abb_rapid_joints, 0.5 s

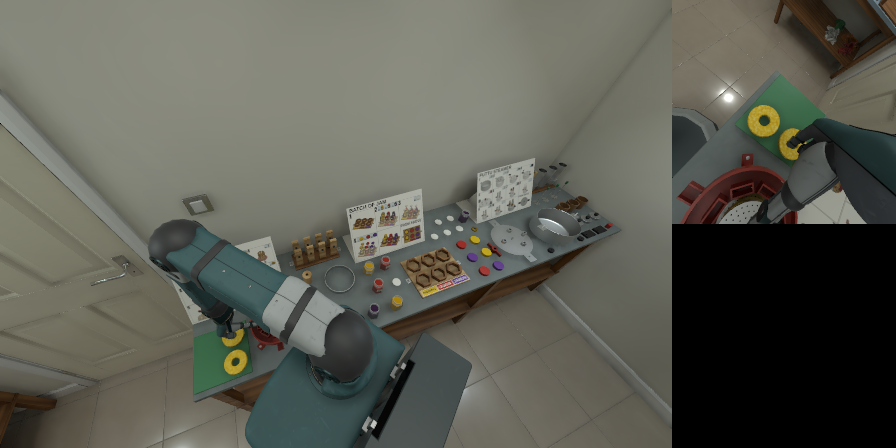R joints -11 69 104 3 -42, 450 63 164, -30 -47 -83, 53 64 -55, 72, tips 15 -12 123, 15 106 124, 6 44 74. Torso joints 976. Base. Head -53 49. Camera -13 111 1125, 40 -53 -75, -80 -60 0
MoveAbsJ [-10.8,68.7,103.9,2.9,-41.8], vmax, fine, tool0;
g_MoveTo 72.1;
Set_thumb [15.3,-12.4,123.0];
Set_index [15.0,105.7,123.7];
Set_middle [6.3,43.7,74.3];
Set_torso [975.5];
Set_base [0.0,0.0,0.0];
Set_head [-53.1,48.9];

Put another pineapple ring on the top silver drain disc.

MoveAbsJ [-15.0,85.4,106.2,-44.5,15.2], vmax, fine, tool0;
Set_thumb [15.2,-12.5,123.0];
Set_middle [6.3,43.9,73.7];
Set_head [-53.0,48.9];
